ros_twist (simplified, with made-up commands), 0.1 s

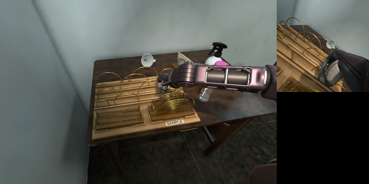R 518 -197 832, 9 12 -99, 100 -2 9, 0, tips 15 33 89, 16 44 91, 6 37 55, -8 33 49, -18 33 45. Base. Head -12 46. Camera 129 -19 1245, 68 -14 -72, -20 -98 0

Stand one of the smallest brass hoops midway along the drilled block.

twist: {linear: {x: -0.053, y: 0.212, z: 0.012}, angular: {x: 0.00, y: 0.00, z: 0.00}}
gripper: {position: 0.000}
thumb: {thumb_x: 0.000, thumb_y: 0.000, thumb_z: 0.000}
index: {index_x: 0.000, index_y: 0.000, index_z: 0.000}
middle: {middle_x: 0.001, middle_y: 0.006, middle_z: -0.015}
ring: {ring_x: 0.000, ring_y: 0.000, ring_z: 0.000}
little: {little_x: -0.003, little_y: 0.009, little_z: -0.011}
cmd_vel: {linear: {x: 0.000, y: 0.000}, angular: {z: 0.00}}
head: {pan: 0.00, tilt: 0.00}
